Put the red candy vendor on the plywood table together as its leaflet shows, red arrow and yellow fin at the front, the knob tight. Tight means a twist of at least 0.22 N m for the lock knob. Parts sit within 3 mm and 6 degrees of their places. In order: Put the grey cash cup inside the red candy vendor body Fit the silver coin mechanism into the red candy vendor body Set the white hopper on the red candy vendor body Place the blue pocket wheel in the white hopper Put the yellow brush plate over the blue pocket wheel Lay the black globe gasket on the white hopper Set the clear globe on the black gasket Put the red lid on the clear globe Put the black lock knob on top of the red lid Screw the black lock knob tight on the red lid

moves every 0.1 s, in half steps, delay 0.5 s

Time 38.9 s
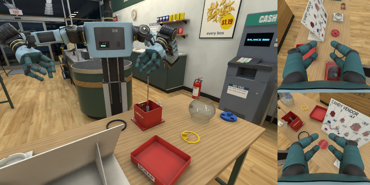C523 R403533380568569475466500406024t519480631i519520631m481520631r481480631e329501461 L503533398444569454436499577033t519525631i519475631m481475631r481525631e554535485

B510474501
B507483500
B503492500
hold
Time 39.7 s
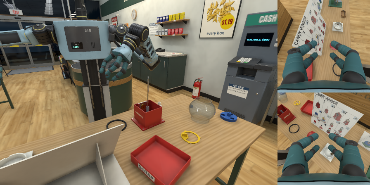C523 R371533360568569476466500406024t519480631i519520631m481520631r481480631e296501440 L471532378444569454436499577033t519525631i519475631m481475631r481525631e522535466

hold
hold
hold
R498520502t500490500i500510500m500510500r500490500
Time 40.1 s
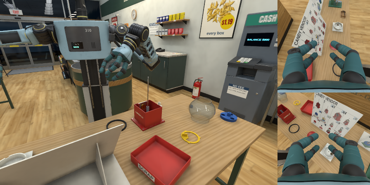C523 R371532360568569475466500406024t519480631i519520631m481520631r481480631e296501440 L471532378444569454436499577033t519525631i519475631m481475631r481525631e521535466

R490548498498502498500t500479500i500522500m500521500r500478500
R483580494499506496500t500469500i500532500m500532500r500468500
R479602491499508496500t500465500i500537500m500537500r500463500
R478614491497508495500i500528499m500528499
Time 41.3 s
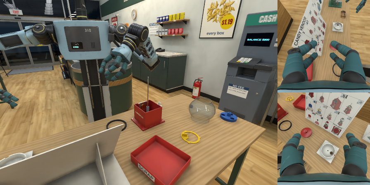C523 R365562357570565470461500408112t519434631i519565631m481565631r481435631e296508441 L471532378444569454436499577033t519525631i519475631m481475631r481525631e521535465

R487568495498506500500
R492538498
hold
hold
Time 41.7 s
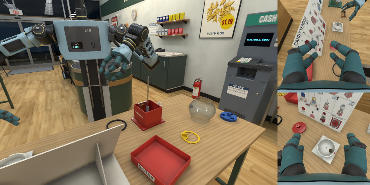C523 R361584354570563467457500410112t519434631i519566631m481566631r481434631e301518440 L471532378444569454436499577033t519525631i519475631m481475631r481525631e521535465

hold
R502498502
hold
R502498500
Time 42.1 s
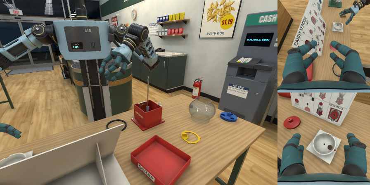C523 R358598353570561464454500411112t519434631i519566631m481566631r481434631e306526438 L471532378444569454436499577033t519525631i519475631m481475631r481525631e521535465

hold
hold
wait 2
Rt500496498i500505498m500505498r500495498
Rt500486493i500514493m500515493r500486493
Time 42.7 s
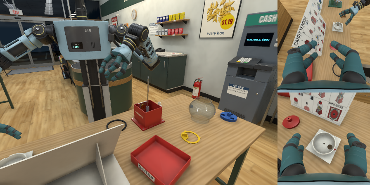C523 R358598353570562464454500411112t519434631i519566631m481566631r481434631e306526438 L471532378444569454436499577033t519525631i519475631m481475631r481525631e521535465

Rt500478486i500523486m500523486r500477486
Rt500478484i500523484m500523484r500477484
Rt500485488r500483487
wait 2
Ri500502498m500502498r500499499
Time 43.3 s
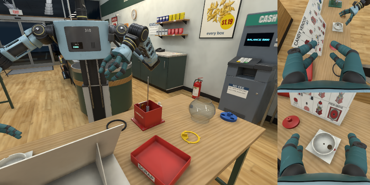C523 R358598353570562464454500411112t519428629i519571629m481571629r481429629e306526438 L471532378444569454436499577033t519525631i519475631m481475631r481525631e521535465

R502500500t500507505i500493505m500494504r500507505
R509512498t500513509i500487509m500487508r500514509
R516528493t500513508i500487508m500487508
R525548489t500511507i500488508m500488508r500511507
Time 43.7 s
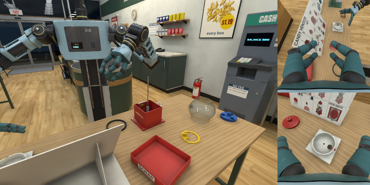C523 R358598353570562464454500411112t519407614i519593614m481593614r481406614e306526438 L471532378444569454436499577033t519525631i519475631m481475631r481525631e521535465

R530560486498500500500t500501500i500497501m500496502r500502501
R532564487t500511505i500483508m500481509r500517508
R527558490t500505503i500492504m500493504r500508504
R520546492t500512505i500482507m500484506r500518507
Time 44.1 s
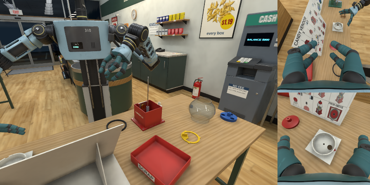C523 R359600352570562464454500411112t519416620i519585620m481586619r481414619e306527438 L471532378444569454436499577033t519525631i519475631m481475631r481525631e521535465

R513534495t500497499i500505498m500506498r500496499
R509522498t500495498
Rm500509496r500491496
hold
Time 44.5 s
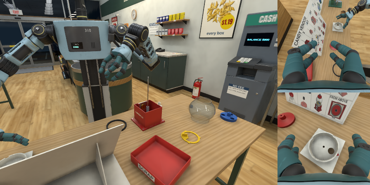C523 R364611350570561464454500411112t519426625i519573626m481572627r481426626e315534434 L471532378444569454436499577033t519525631i519475631m481475631r481525631e521535465

R500500502
hold
hold
hold
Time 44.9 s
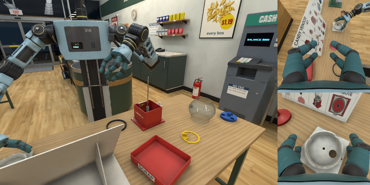C523 R366617349570561463454500411112t519425626i519573627m481574627r481427627e323539431 L471532378444569454436499577033t519525631i519475631m481475631r481525631e521535465

Rt500512505i500488505m500489506r500511506
hold
Rt500511504i500489504m500489505r500511505
Rt500509502i500490502m500490502r500510502
Rt500507501i500492501m500488501r500513501
Rt500506500i500493500m500494500r500506500
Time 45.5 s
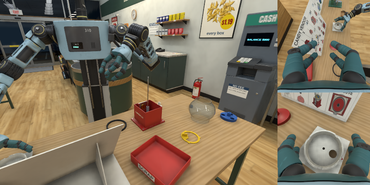C523 R366617348570561463454500411112t519424625i519575626m481576625r481424625e324539431 L471532378444569454436499577033t519525631i519475631m481475631r481525631e521535465

Rt500505500i500494500m500500501r500500501
Rt500504501i500494502m500492503r500508503
Rt500508502i500486503m500482504r500519504
Rt500514502i500476502m500471503r500529503
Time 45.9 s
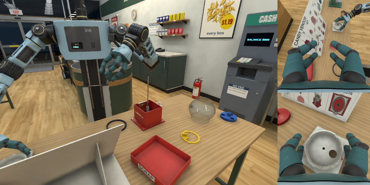C523 R366617348570561463454500411109t519438631i519563630m481564631r481436631e324539431 L471532378444569454436499577033t519525631i519475631m481475631r481525631e521535465

Rt500514502i500477501m500469503r500531503
Ri500484500
Rt500489498i500518498m500494500r500506500
Rm500493499r500507499
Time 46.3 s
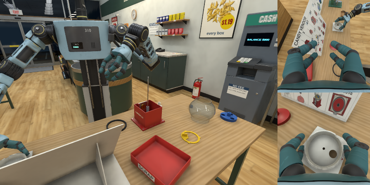C523 R366617348570561463454500411091t519446631i519553632m481561631r481439631e324539431 L471532378444569454436499577033t519525631i519475631m481475631r481525631e521535465

Rm500492499r500508499
Ri500509498m500490500r500510500
Rm500489501r500511501
Rm500488502r500512502
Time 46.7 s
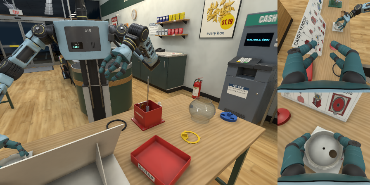C523 R366617348570561463454500411055t519460634i519531634m481559631r481441631e324539431 L471532378444569454436499577033t519525631i519475631m481475631r481525631e521535465

Rm500487503r500513503
Rm500485503r500514503e511512505
Rm500484503r500515503e518520510
Rm500483503r500516503e524526514
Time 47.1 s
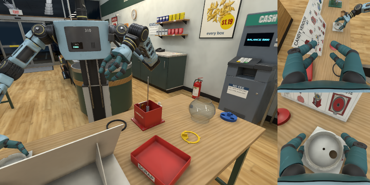C523 R366617348570561463454500411090t519447631i519552632m481560629r481440629e324539431 L471532378444569454436499577033t519525631i519475631m481475631r481525631e521535465

R500496502500500500500m500482503r500518503e525526514
Rr500519504e528528513
R500496502m500480504r500520504e528526513 L502498502
R500478502r500521504e506516518 L517498506
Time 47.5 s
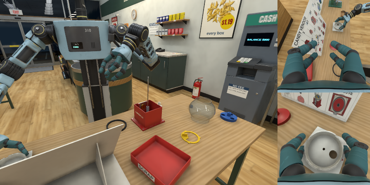C523 R366617348570561463454500411091t519446631i519554631m481560629r481440629e324539432 L471532378444569454436499577033t519525631i519475631m481475631r481525631e521535465

R501456506500504500500m500478503r500522503 L537498509
R508432518500514502500m500477503r500523503 L564500515
R521418536500526500500m500476503r500524503 L586498518498500500500
R532410550500536500500m500475503 L600498521
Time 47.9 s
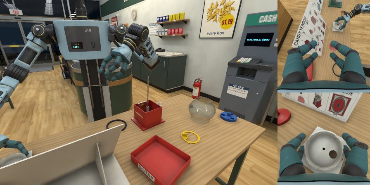C523 R366617348570561464454500411091t519446631i519554631m481559629r481441630e328544435 L471532378444569454436499577033t519525631i519475631m481475631r481525631e521535466

R538410558500540498500m500474503r500525503 L600498521e521486532
R543410561499542496500m500472502r500526502e445474568 L582500517e514490522
R546412560499540496500m500472502r500527502e480500571 L561500512
R545410555499542496500m500471502r500528502 L536500506
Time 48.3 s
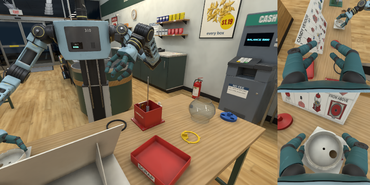C523 R367609350567562460449499414091t519446631i519554631m481560630r481441630e325546441 L479532379444569454436499577033t519525631i519475631m481475631r481525631e523534468

R540410550498544498500m500470502r500529502
R539410546498546498500m500469502r500530502 L503498503
R540412540500546498500m500468501r500531501
R546412533500546498500m500467501r500532501
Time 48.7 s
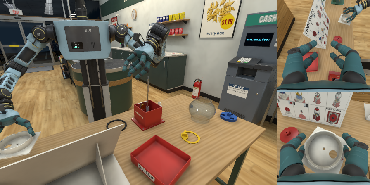C523 R373593359555563444429499430091t519446631i519554631m481559630r481441630e310541455 L495532382444568453436500577033t519525631i519475631m481475631r481525631e528532475

R551414528500544500500m500466501r500533501
R557414521500544500500m500465501r500534501
R560414516500544500500m500464501e622536458
R564416507500544498500m500463500r500535500e629524439
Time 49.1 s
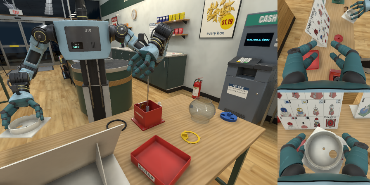C523 R380577368539562431413500451092t519446631i519554631m481559630r481441630e316548469 L499532383444568453436500577033t519525631i519475631m481475631r481525631e528531476

R568420499500544498500m500462500r500536500e634510426
R573424488502544498500r500537500e636494418
R574428480502544500500m500461500r500538500e631478411
R577432470500542500500m500460499r500539499e610460396
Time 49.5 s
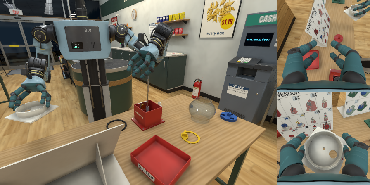C523 R389561373518561423403500477092t519446631i519554631m481559630r481441630e336558472 L499532383444568453436500577033t519525631i519475631m481475631r481525631e528531476

R576438462500542500500m500459499e587444380
R574442455500540500500r500540499e573426377
R568446452500540500500m500458499r500541499e570414391
R556454460500532500500e563420422
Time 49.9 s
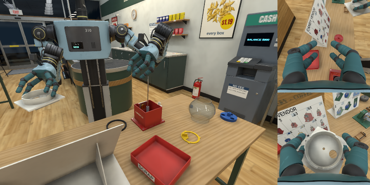C523 R401547371496562422400500506092t519446631i519554631m481559630r481441630e359561460 L499532383444568453436500577033t519525631i519475631m481475631r481525631e528531476

R544464469500524500500m500457499r500542499e549434448
R524480483500512498500e527460471
R510490494m500456499r500543499
Rr500544499
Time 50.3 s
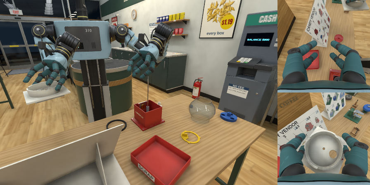C523 R414536364474562426406499533092t519446631i519554631m481559630r481442630e377552440 L499532382444568453436500577033t519525631i519475631m481475631r481525631e529531476

Rm500455498
Rr500545498
R498500502498500500500m500454498
Rr500546498
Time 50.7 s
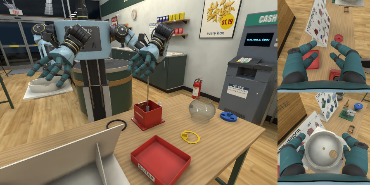C523 R422531358462562431412499547092t519446631i519554631m481559630r481442630e386539428 L499532383444568453436500577033t519525631i519475631m481475631r481525631e528531476

Rm500453498
Rr500547498
R497498503m500452498
Rr500548498 L500498502
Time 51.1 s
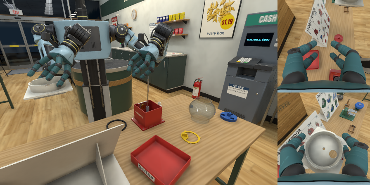C523 R422531358463562431411499546092t519446631i519554631m481559630r481442630e387539428 L499532383444568453436500577033t519525631i519475631m481475631r481525631e528531476

hold
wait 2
B499501500
B496506500
B492513500
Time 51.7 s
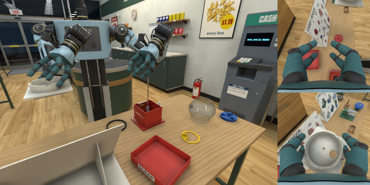C523 R422531358463561430411500547092t519446631i519554631m481559630r481442630e386539428 L499532382444568453436500577033t519525631i519475631m481475631r481525631e529531476

B488521500
B484528500
L505500507 B480535501
B476541501
B472546500
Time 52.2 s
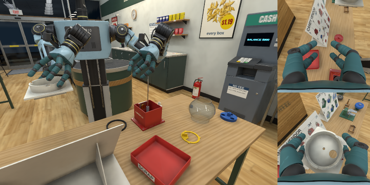C523 R422531358463562430411500547092t519446631i519554631m481559630r481442630e387539429 L499532383444569453436500577033t519525631i519475631m481475631r481525631e529531477

B470550500
B468554501
B466556501
B465558501
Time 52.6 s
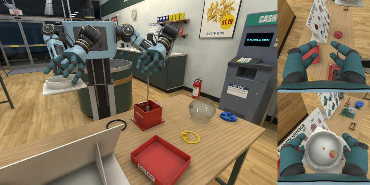C523 R433531367463562430411500546092t519446631i519554631m481559630r481442630e398539438 L510532392444568453436500577033t519525631i519475631m481475631r481525631e540531486

B465560501
B465560500
B465559500
B466557501
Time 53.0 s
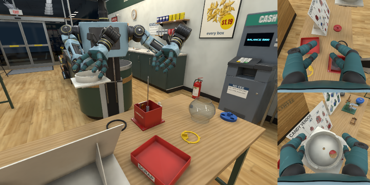C523 R452531384463562430411500546092t519446631i519554631m481559630r481442630e417539454 L529532409444568453436500577033t519525631i519475631m481475631r481525631e559531502

B468554501
B470550500
B473546500
B476541501
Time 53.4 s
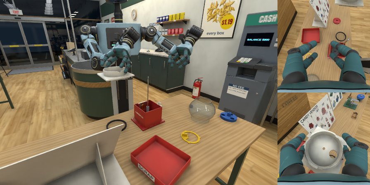C523 R476531404463561430411500546092t519446631i519554631m481559630r481442630e440539474 L553532429444568453436500576033t519525631i519475631m481475631r481525631e582531522

B479535501
B483528500
B487522500
B492515500
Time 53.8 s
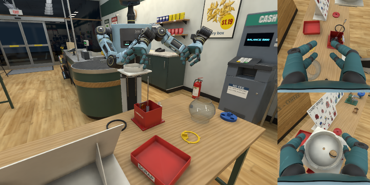C523 R497531422463561430411500546092t519446631i519554631m481559630r481442630e461539492 L574532447444568453435500576033t519525631i519475631m481475631r481525631e603531540

B496507500
hold
hold
hold
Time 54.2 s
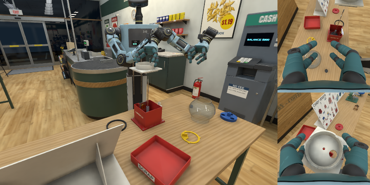C523 R511531435464561430411500546092t519446631i519554631m481559630r481442630e475539504 L588532460444568453435500576033t519525631i519475631m481475631r481525631e616531553

hold
hold
hold
hold
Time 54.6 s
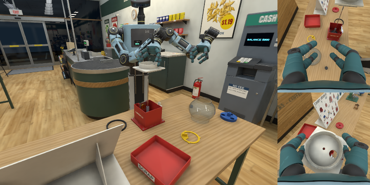C523 R515531437464561430411500546092t519446631i519554631m481559630r481442630e478539507 L592532462444568453435500576033t519525631i519475631m481475631r481525631e620531556

hold
R495516495
R496534491500502500500
R497544493
